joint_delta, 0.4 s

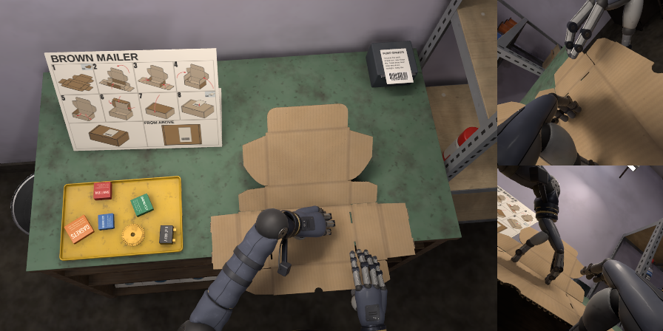R joints -6 34 -65 118 -89 -67 97, 379 -84 31, 84 3 -55, 55 2 84, 96, tips 15 -14 122, 21 106 124, 4 106 126, -13 107 122, -28 104 102. L joints 31 17 -38 98 54 -78 -49, 495 18 17, 18 -1 -98, -2 100 -1, 83, tips 14 2 124, 22 -98 125, 4 -94 125, -12 -95 122, -27 -93 108. Torso joints 680. Base. Camera 213 201 1266, 36 -3 -93, -8 -100 0

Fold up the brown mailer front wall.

R534499541618659513334497t501503501i500500500m500500500r500500500l500500500 L494501499487503507489497t502498501i501501501m500500500r500500500l500497499 T499 B500500500
